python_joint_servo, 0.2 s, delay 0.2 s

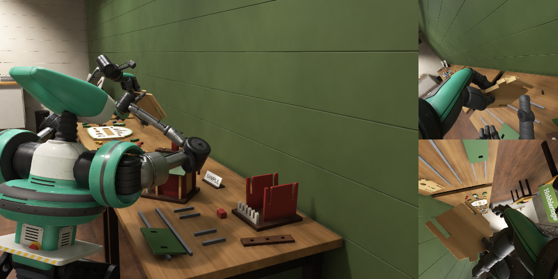R joints 104 25 -59 115 40 -71 -81, 580 55 364, 97 12 23, 7 73 -68, 96, tips 15 -30 113, 21 123 113, 4 124 114, -12 124 111, -29 118 92. L joints 111 18 -41 88 39 -104 53, 620 70 397, 37 -16 -92, -93 -15 -34, 5, tips 16 -36 124, 24 -56 125, 6 -55 125, -11 -43 56, -22 -42 51. Torso joints 133. Base. Camera -756 -786 576, 91 34 -23, 35 -94 2
right.servo_j([1.820, 0.437, -1.026, 2.009, 0.691, -1.239, -1.408])
right.gripper.move(0.096)
right.move_thumb(0.015, -0.030, 0.113)
right.move_index(0.021, 0.123, 0.113)
right.move_middle(0.004, 0.124, 0.114)
right.move_ring(-0.012, 0.124, 0.111)
right.move_little(-0.029, 0.118, 0.092)
left.servo_j([1.944, 0.312, -0.721, 1.542, 0.673, -1.820, 0.924])
left.gripper.move(0.005)
left.move_thumb(0.016, -0.036, 0.124)
left.move_index(0.024, -0.056, 0.125)
left.move_middle(0.006, -0.055, 0.125)
left.move_ring(-0.011, -0.043, 0.056)
left.move_little(-0.022, -0.042, 0.051)
torso.move(0.133)
base.move(0.000, 0.000, 0.000)

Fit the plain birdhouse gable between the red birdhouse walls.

right.move_thumb(0.015, -0.030, 0.112)
right.move_index(0.021, 0.124, 0.113)
right.move_middle(0.004, 0.124, 0.115)
right.move_little(-0.029, 0.119, 0.090)
left.servo_j([1.944, 0.312, -0.721, 1.543, 0.673, -1.820, 0.925])
left.gripper.move(0.000)
left.move_thumb(0.019, -0.056, 0.117)
left.move_index(0.022, -0.046, 0.121)
left.move_middle(0.005, -0.045, 0.120)
left.move_ring(-0.011, -0.043, 0.055)
left.move_little(-0.021, -0.041, 0.051)
base.move(0.000, -0.002, -0.079)
